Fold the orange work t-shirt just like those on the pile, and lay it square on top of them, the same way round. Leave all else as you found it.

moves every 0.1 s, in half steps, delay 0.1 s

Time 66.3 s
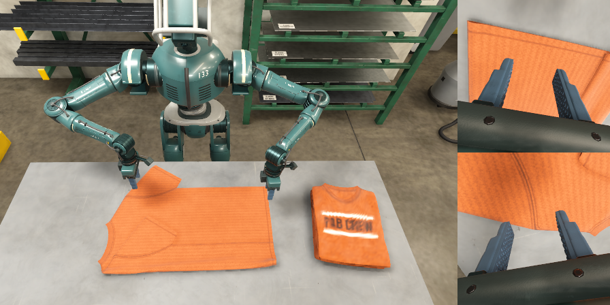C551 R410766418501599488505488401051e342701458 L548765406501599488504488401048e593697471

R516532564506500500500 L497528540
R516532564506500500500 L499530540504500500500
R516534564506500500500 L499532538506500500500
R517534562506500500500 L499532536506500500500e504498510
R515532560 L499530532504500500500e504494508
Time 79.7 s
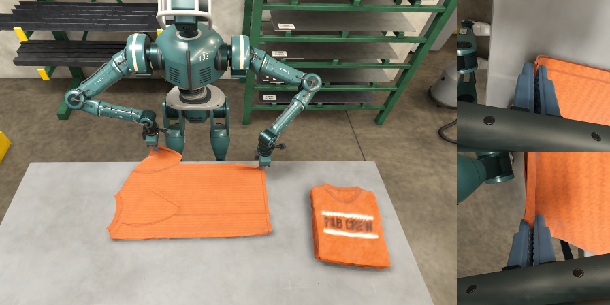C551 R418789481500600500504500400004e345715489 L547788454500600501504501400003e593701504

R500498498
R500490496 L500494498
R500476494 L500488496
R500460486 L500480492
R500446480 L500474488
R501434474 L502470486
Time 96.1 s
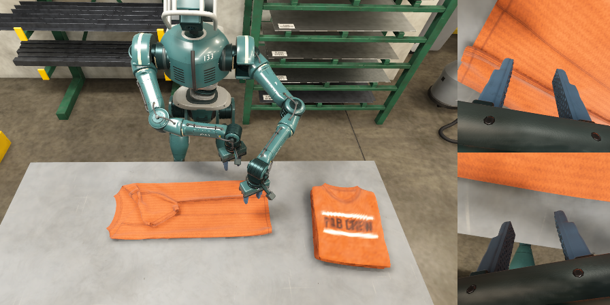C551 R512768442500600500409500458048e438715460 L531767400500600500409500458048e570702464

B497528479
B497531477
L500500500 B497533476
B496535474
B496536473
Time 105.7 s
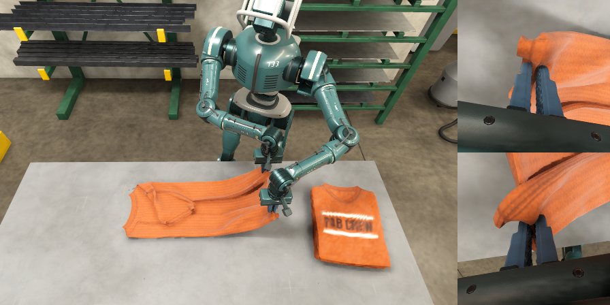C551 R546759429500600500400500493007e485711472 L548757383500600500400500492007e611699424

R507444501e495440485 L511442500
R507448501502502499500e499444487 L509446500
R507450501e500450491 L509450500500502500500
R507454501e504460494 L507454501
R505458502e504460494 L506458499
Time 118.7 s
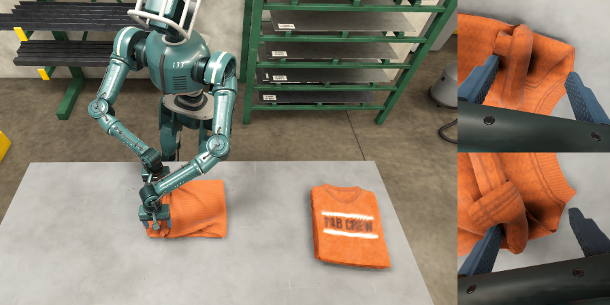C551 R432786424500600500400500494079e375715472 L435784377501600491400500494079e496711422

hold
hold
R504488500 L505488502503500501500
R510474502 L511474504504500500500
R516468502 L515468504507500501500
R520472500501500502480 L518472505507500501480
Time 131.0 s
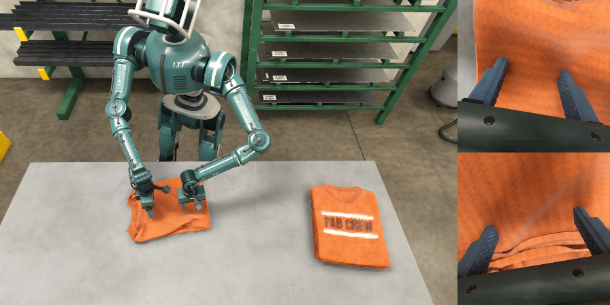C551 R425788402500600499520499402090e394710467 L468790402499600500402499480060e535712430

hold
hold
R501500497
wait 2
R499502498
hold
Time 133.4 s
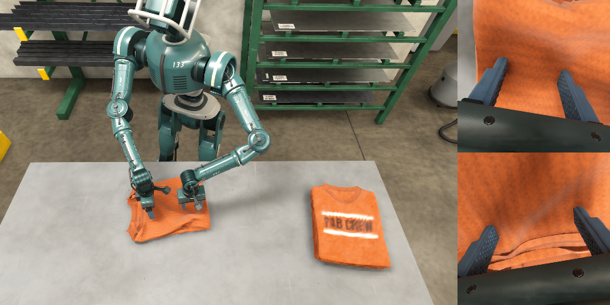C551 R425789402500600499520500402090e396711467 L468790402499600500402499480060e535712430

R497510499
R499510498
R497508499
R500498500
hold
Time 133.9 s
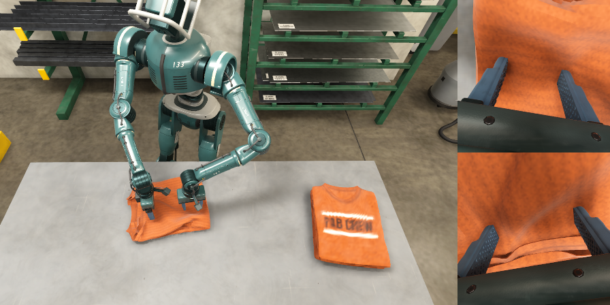C551 R425791402500600501520500402090e398712467 L468790402499600500402499480060e535712430

R499500498
hold
hold
hold
R497502499
R493502499
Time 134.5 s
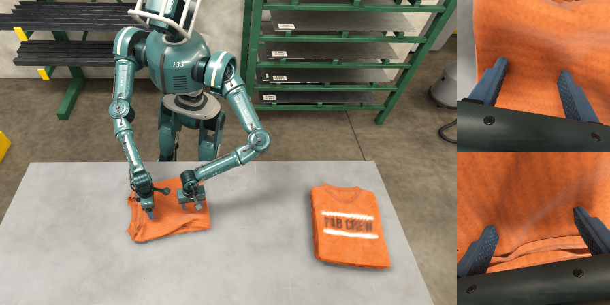C551 R425791402500600500520500402090e397712467 L468790402499600500402499480060e535712430

R488502499
R483502496
R479502496
R477500497
R475500498
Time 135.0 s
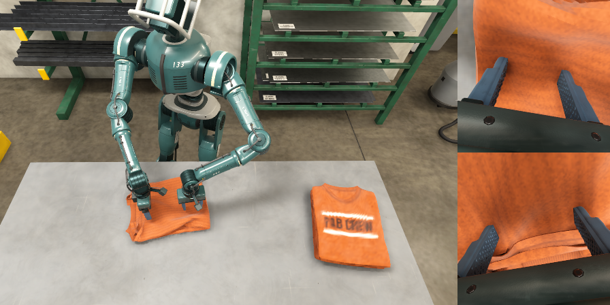C551 R422791401500600500520500402090e395712467 L468790402499600500402499480060e535712430

R474502496
R474502496 L503510501
R477502497
R479500496
R483502496
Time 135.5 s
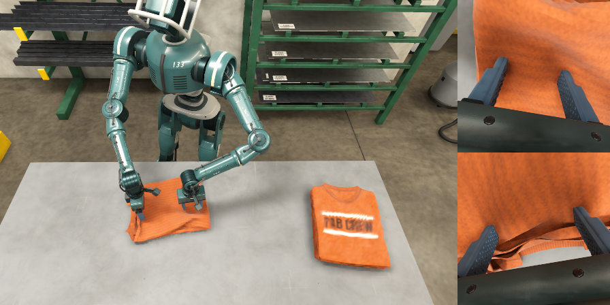C551 R415791401500600500520500402090e391712468 L468790402499600500402499480060e535712430

R486502497
R491502500
hold
hold
hold
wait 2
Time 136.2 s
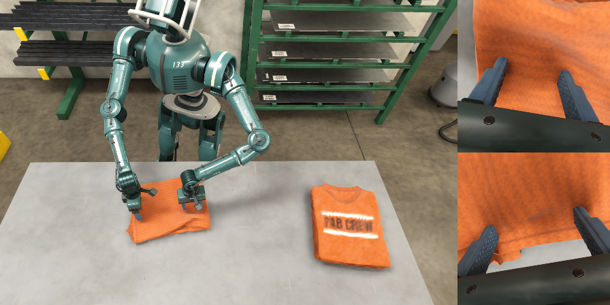C551 R412791400500600500520500402090e389712468 L468790402499600500402499480060e535712430

R499502498
R495502498
R492500497
R488500497
R483500496498500501500
R481502495
R478502494
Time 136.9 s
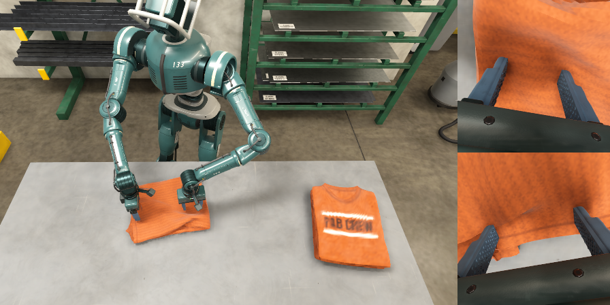C551 R410791400500600500520500402090e387712468 L468790402499600500402499480060e535712430

R478502494
R476500495
R476500495
R479500496
R479500496
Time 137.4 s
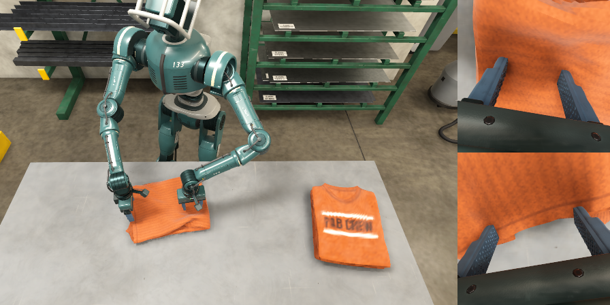C551 R404791399500600500520500402090e385711468 L468790402499600500402499480060e535712430

R479500496
R481500497500502500500
R482490499500506500500
R483476501500510500500
R483460505500512500500
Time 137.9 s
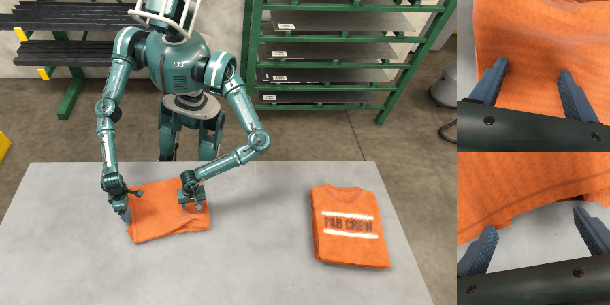C551 R398790399500600500518500402090e383711468 L468790402499600500402499480060e535712430

R484452507500512500500
R487456506502512499500e463474505
R493468503502512499500e478478501
R496484502
hold
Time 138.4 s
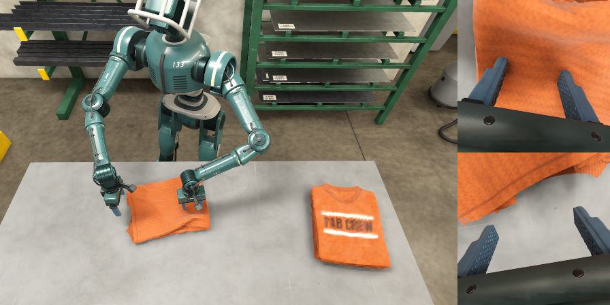C551 R395779399500600499507499400090e372706469 L468790402499600500402499480060e535712430

hold
hold
hold
R503502501499514498497 L500496500
R505502502499528498495 L500480500
R506500504500534500500 L499460498
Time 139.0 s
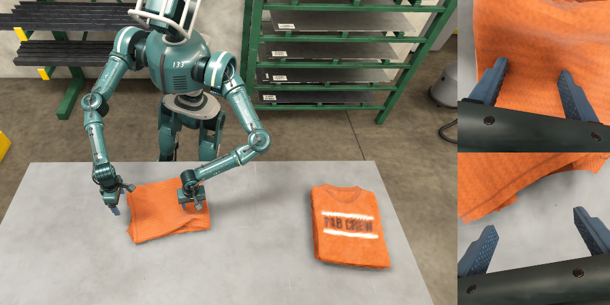C551 R395778400500600499502499400089e371706470 L468789402499600500402499480060e535712430

R510498507500536500500 L499446498
R515498509500536500500 L498450496
R517500510500534500495 L496462495
R520500511499534498500 L494478496500496500500
R521500513499534498500 L492490492500490500500
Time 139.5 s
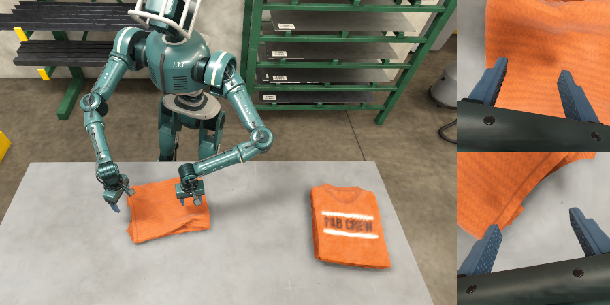C551 R397778401499600499473499404081e370706470 L468779402500600500402500480060e536707429

R523498514502534499500 L488496488500488500500
R526498515502534499496e500498500 L486496484500488500500
R530498518500534500500e497496499 L485496480500488500500
R528498518500534500497 L481498478500488500497
R530498518499534498500 L477498473500486500500
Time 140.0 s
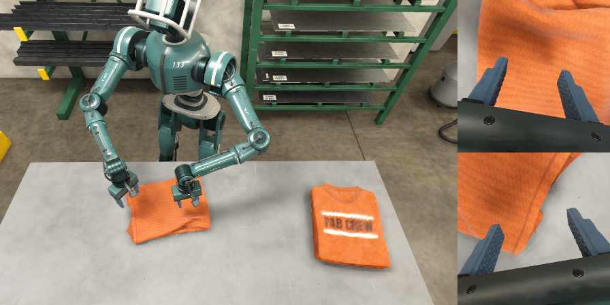C551 R404778405499600499442499419076e369707471 L464776398500600500405500470060e533708427

R531498517499534498500 L475498472500486500500
R532498519502534499500 L474498470500488500500
R533498520502534499495 L473498468500488500500
R532498519500534500500 L470498467500488500500
R531498517499534498500 L470498465500488500500
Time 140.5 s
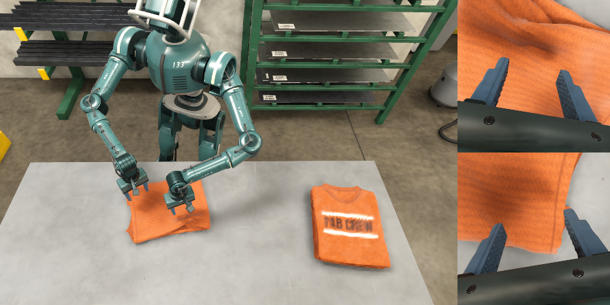C551 R413777410499600500419499441068e370708471 L458775391500600500409500459057e524709424

R531498517499534498500 L471498465500488500500
R530498518502534499496 L472498466500488500500
R528498518502534499500 L471500469498488501500
R527500517500534500497e507500497 L473500468497488499500
R524500516500534500500 L474500470499488498500
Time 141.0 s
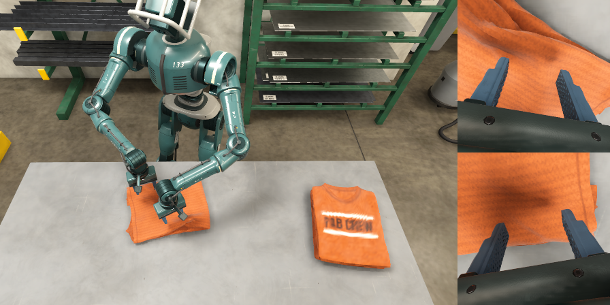C551 R421776415500600500405500470064e371710471 L450775382500600501414500449057e513709422

R523498514499532498500 L475498472500488500497
R521498513499534498500 L477498473500488500500
R517498510500534500495 L481500476498488501500
R517500508500534500500 L485500480498488501500
R513500505500534500500 L489500485500488500500
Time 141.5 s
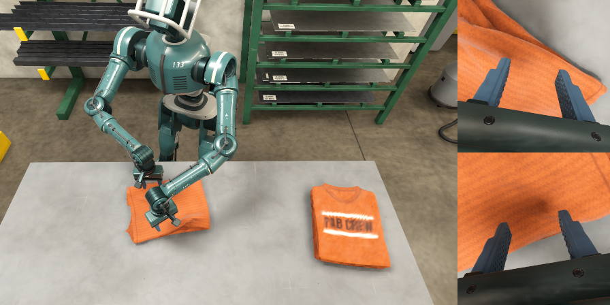C551 R426775418500600499400500498057e373711471 L444774375501600501420501440054e502709421

R509500505500534500500 L489500490500488500500
R503500503500532500500 L493500494500488500500
R503500501499520498500 L497500497500492500500
R503500501499506498497
R500500500500500500497
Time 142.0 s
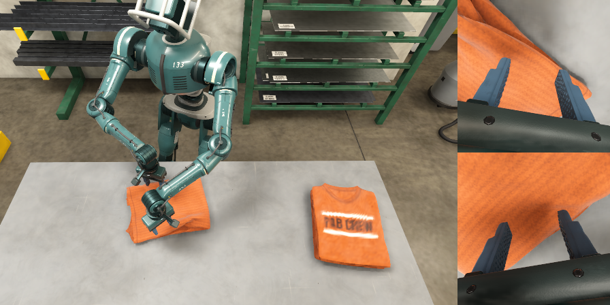C551 R429775419499600499404500529056e374713471 L441775372500600501427501432054e497709421

hold
hold
hold
B501498500
B504492500
B509483500
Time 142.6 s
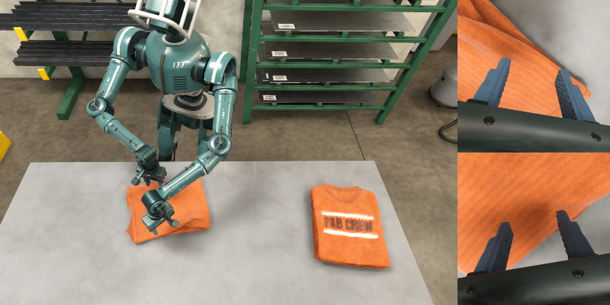C551 R429775419499600499404500529053e374713471 L441774372500600501427501432054e497709421

B513476500
B515471500
B515470500
B514473500
B512478500
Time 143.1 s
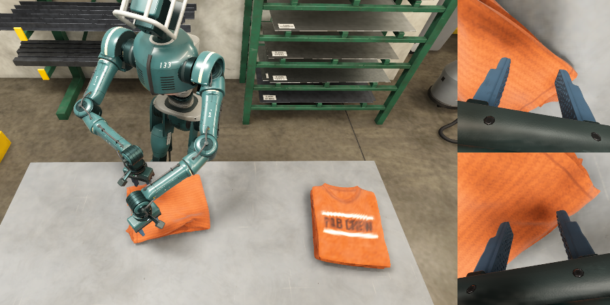C551 R414775418499600499404500529053e360713470 L427775371500600501427501432054e483709420

B508485500
hold
hold
hold
hold
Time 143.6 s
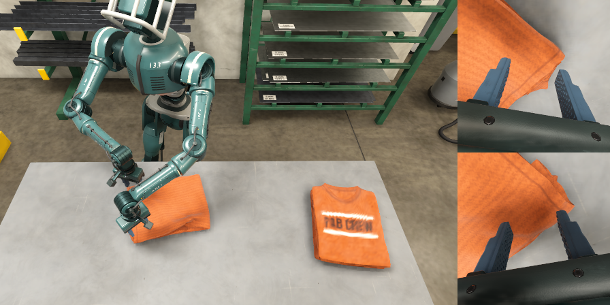C551 R407775418500600499404500529053e352713470 L419775370500600501427501432054e475709419

R498500501
hold
hold
hold
R500508500 L498508501
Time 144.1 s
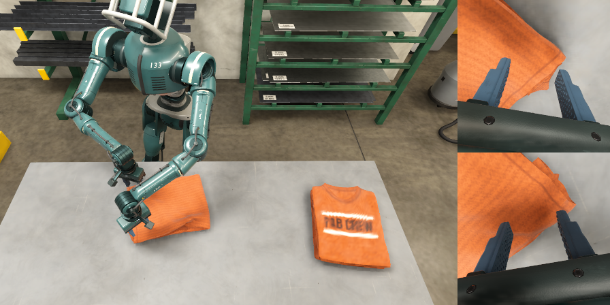C551 R407775418499600499404500529053e352713470 L419775370500600501427501432054e475709419

R499518503 L499516503
R500528504 L498526505
R499536503 L494534507
R499542503 L492538508
R499540503502500499500 L494536507498500501500
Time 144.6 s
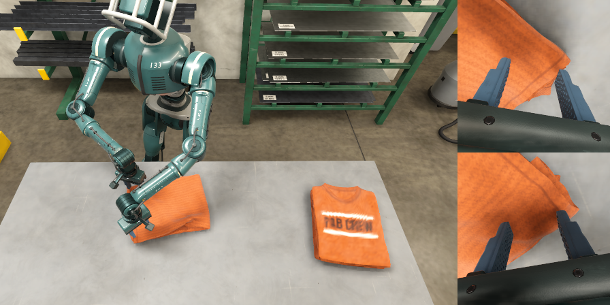C551 R407782418499600499404500529053e353716471 L418781371500600501427501432054e474711420

R500532504 L497530503
R502522504 L499522503
R498510501
L498502501
R500500500
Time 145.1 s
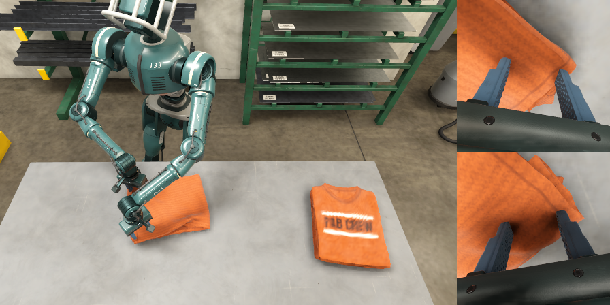C551 R407788419500600500404500529053e355719472 L418786372500600500427500432054e472714422

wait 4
R501500502
hold
hold
hold
R499504498 L500504500
R499512498 L500512500
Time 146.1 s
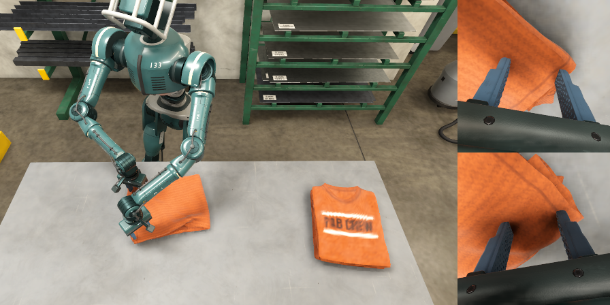C551 R407788419500600500404500529053e354719472 L418786372500600500427500432054e472714422

R499516498 L500516500
R499512498 L500512500
R499508498 L501510502
R498508501 L501508502
R498508501
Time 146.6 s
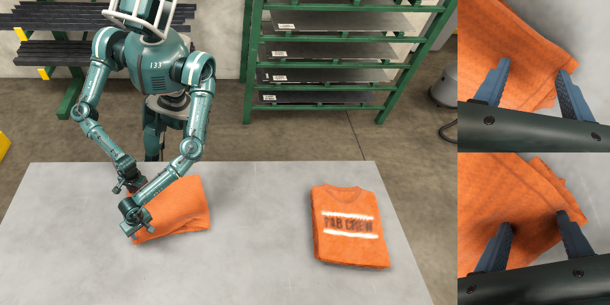C551 R407791419500600500404500529053e355720472 L418789372500600500427500432054e471715422

R498506501500500500500 L500508500
hold
R497506499
R499508498
hold
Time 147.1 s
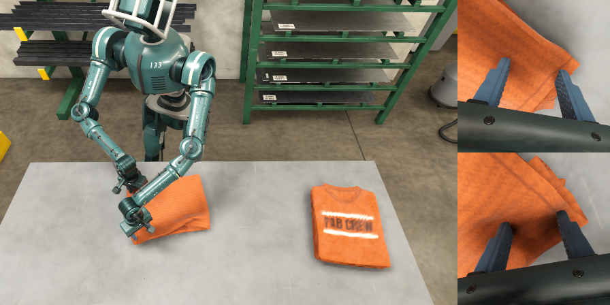C551 R407791419500600500404500529053e355721472 L418789372500600500427500431054e471715422

hold
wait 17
R498508501500500500496 L500508500500500500494
L501510502
hold
hold
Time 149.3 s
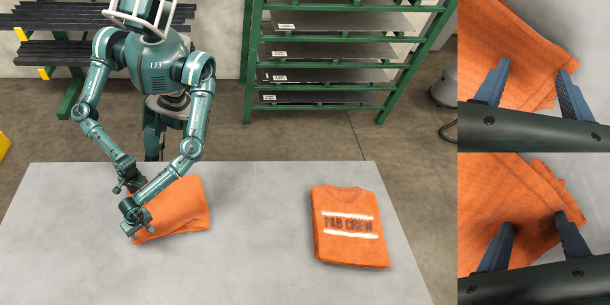C551 R407791419501600500404501529049e355721473 L418789372500600499427499431054e471715422

hold
hold
R497508499501500502495 L500508500502500499495
L501508502
R497508499
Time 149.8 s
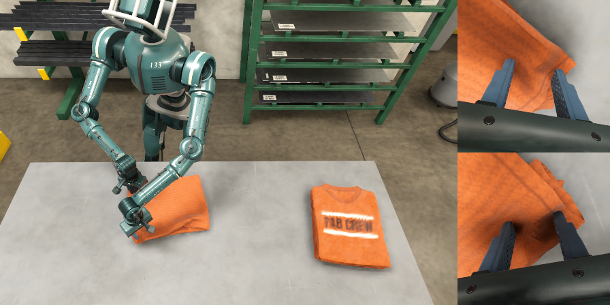C551 R407791419501600499404501529046e355721473 L418789372500600500427500431044e471715422

hold
R497508499501500502495 L501510502500500500496
hold
R497508497501500502495 L501510502500500500494
L500510504
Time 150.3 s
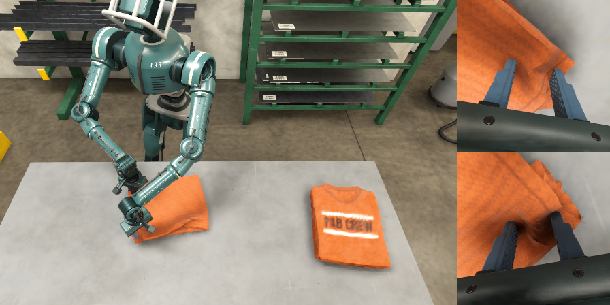C551 R407791419501600499404501528037e356721472 L418789372500600500427499431037e471716422

R497508497503500501495 L500508504502500499495
R498508495 L500510504
R498508495501500502495 L500510504502500499495
R498508496
R498508496501500502490 L502508505500500500490
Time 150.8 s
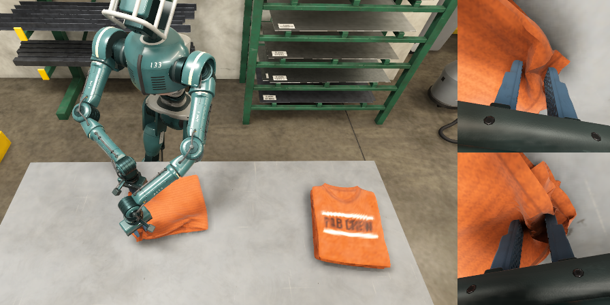C551 R407791418501600500404501528028e357720472 L417789373500600500427500431027e471716422

R498508495501500502490 L501510506500500500490
R498508496500500500490 L500510504500500500491
R497508497500502500490 L500510504502500499491
R497508499501502502494 L501510502501500497494
R497508499501500502495 L501510502502500499495
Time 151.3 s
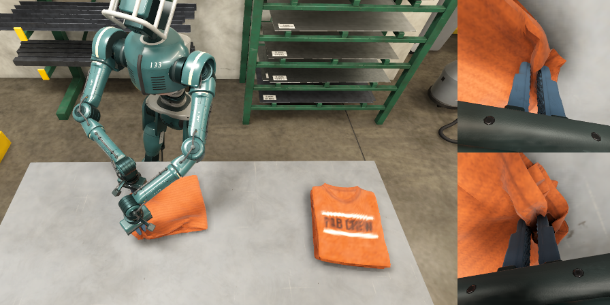C551 R407791417501600500404501529007e357720472 L417789374500600500427499431006e473716422

hold
hold
hold
L503508501500500500490
R498508501500500500505 L502508499500500500510
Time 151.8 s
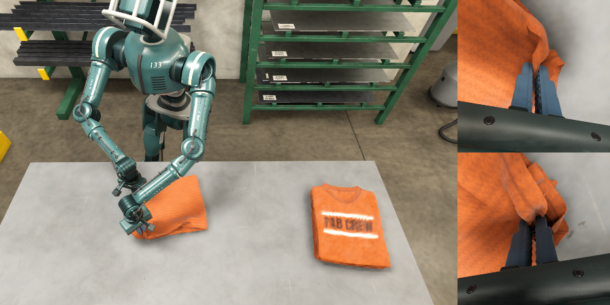C551 R407791417500600500404500529006e358720472 L417789374500600500427500431005e472716422

R498506501 L502508499501500497504
R498506501500500500503 L502506499501500497507
R499504503 L502506499
R499504503501500502508 L503506497500500500513
R500506504 L503504497
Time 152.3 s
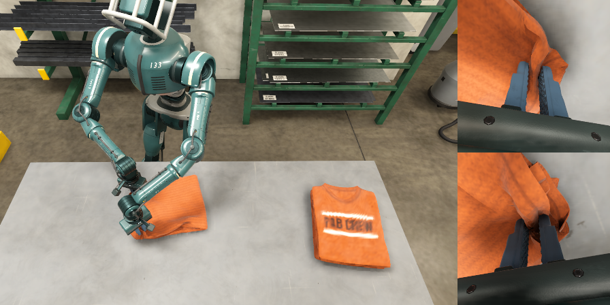C551 R407791417500600500404500529018e357720472 L417789374500600500427500432018e472716422

R500504504500500500507 L503504497500500500508
R500504504 L504506494
R500504504502500499508 L504504494500498500508
R501506506 L504504494
R500504504500500500507 L504504494500500500508
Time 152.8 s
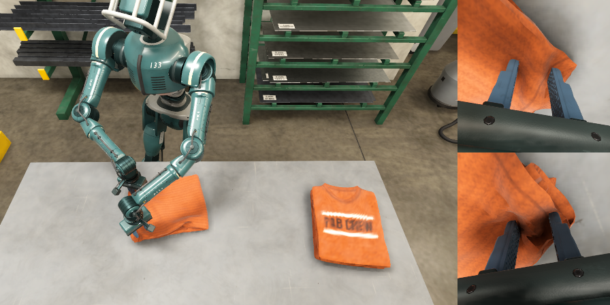C551 R407791418500600500404500529036e356721472 L417789373500600500428500431036e472716422

R500504504
R500504504500500500508 L503506497501500497507
R500504504 L503504497
R500504504501500502507 L503504497500500500508
R499506503 L503504497
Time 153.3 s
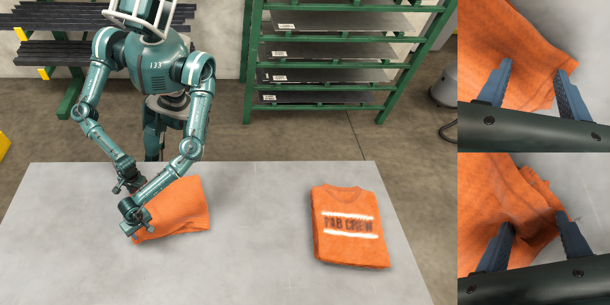C551 R407791419501600499404501529051e355721473 L417789372500600500427500431050e471715422

hold
R501504502
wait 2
R501490502 L502490499
R501474502 L502474499
R500462500 L501462497
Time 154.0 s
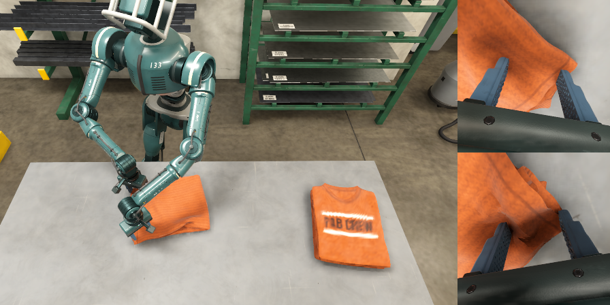C551 R407791419500600500404500529058e355721473 L418788372500600500427500431058e471715422

R501458502500498500497 L500458500500502500496
R504464505502488499500 L502464504500512500497
R508474508502478499500 L506474508500522500500
R514480511501474502500 L514482516500528500500
R518482516501472502495 L518482521500530500495
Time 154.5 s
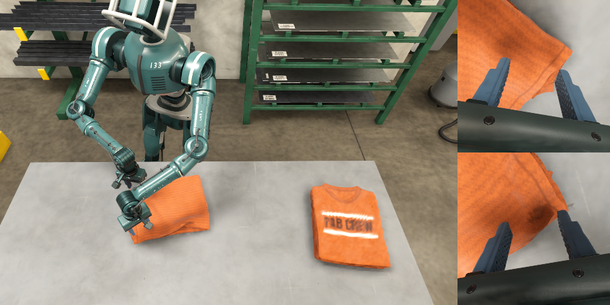C551 R408781420500600500402500518055e353717472 L419778373500600500420500440055e476712420

R524484520500472500500 L520484526500530500500
R526486519500474500497 L521486528502528499492
R523488518500474500500 L521490528502528499500
R522490516502472499497 L519492524500528500500
R517494514503472501500 L514494518500528500500
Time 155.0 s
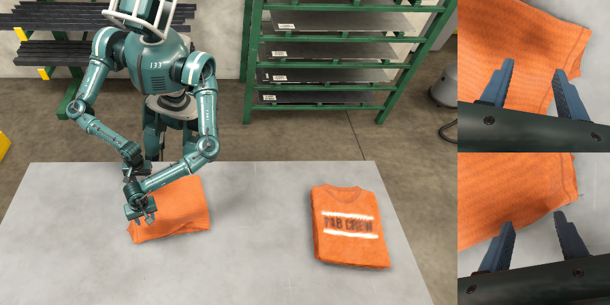C551 R413777425500600500400500496047e353715471 L424775379500600500408500461046e487711420

R511496510501474502500e504488494 L509496511500526500500
R504498505500484500500 L504498505500518500500
L503500501500506500497
R500500500
hold
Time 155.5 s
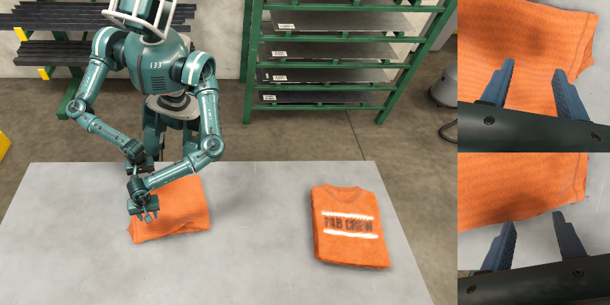C551 R416776427500600501403500478044e354714470 L426774382500600500402500478043e491710421

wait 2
B499501500
B497505500
B494511500
B491517500
B489522500
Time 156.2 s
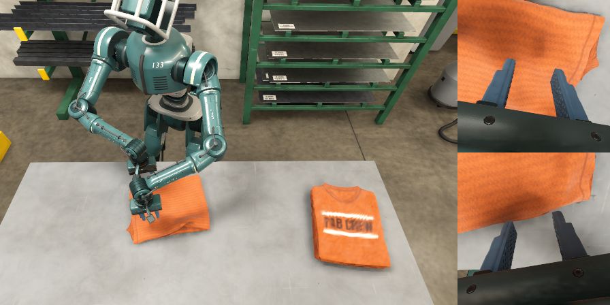C551 R419776427500600501402500478044e356714470 L429774383500600500402500478043e493710421

B486526500
B484530501
B482533501
B481535500
L500500500 B480536500
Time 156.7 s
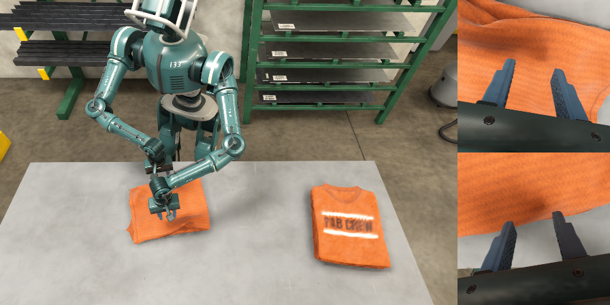C551 R435776429500600501402500478044e373714471 L445774384500600500402500478043e510710422

B480536500
B481536501
B482535500
B483532500
B484529500
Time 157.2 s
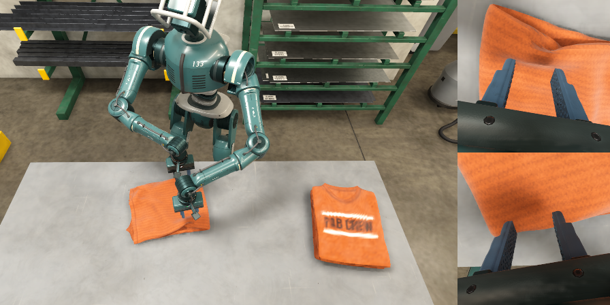C551 R459776431500600501402500478044e395714473 L469774386500600500402500478043e532710424

B486525501
B489521500
B491516500
B494510500
B497505500
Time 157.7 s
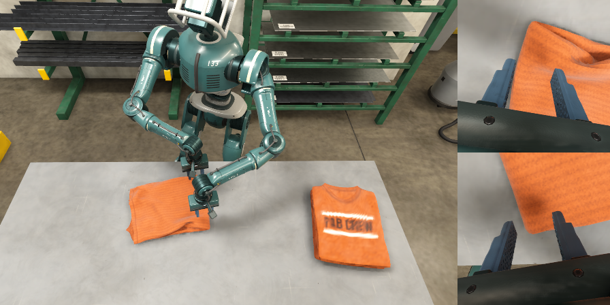C551 R472776432500600501403500478044e409714474 L482774387500600500403500478043e546710426

hold
hold
hold
hold
R500508500499500503500 L500508500500502504500
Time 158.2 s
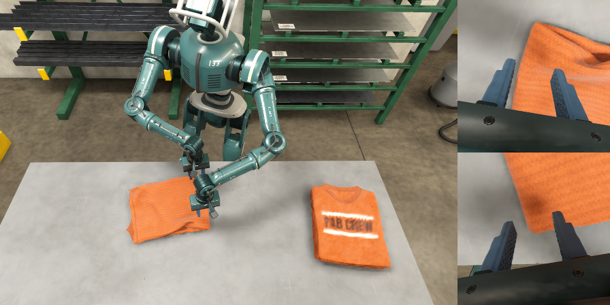C551 R473776432500600501403500478044e411714474 L483774387500600500403500478043e548710426

R497518499499500507500 L499516498499502507500
R499528498500498509500 L500528496499502507500
R500536500500498509500 L500536496500502509500
R500540500499498507500 L498540496500502509500
R499540498499500507500 L499538494500502509500
